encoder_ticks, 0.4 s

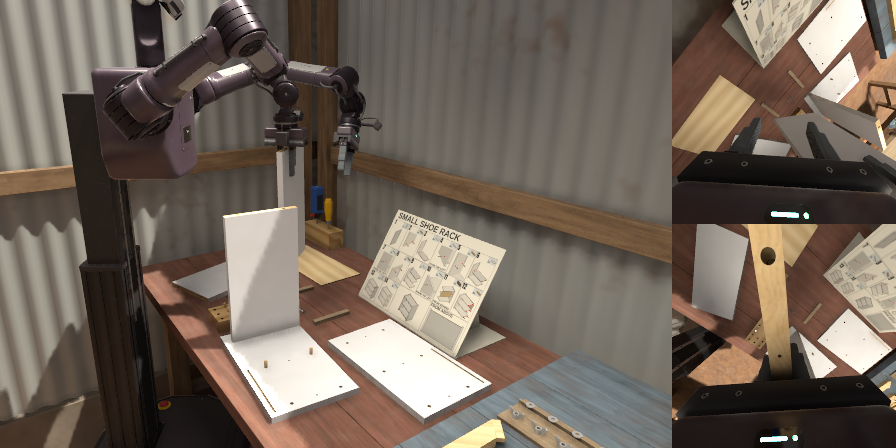R joints 126 13 -108 109 -70 30 112, 398 1 421, 0 0 -100, 96 -28 0, 16. L joints 112 32 -118 74 -70 44 -65, 567 158 394, -14 -37 -92, -31 -86 39, 65. Torso joints 843. Base. Camera 462 -1358 711, 5 95 -31, 100 -5 1
3485,2200,819,3294,1256,2388,3324,16,3326,2411,706,2888,1254,2545,1309,65,843,0,0,2048

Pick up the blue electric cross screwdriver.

3487,2207,823,3300,1257,2387,3327,0,3327,2414,708,2894,1255,2541,1312,65,843,12,14,2003
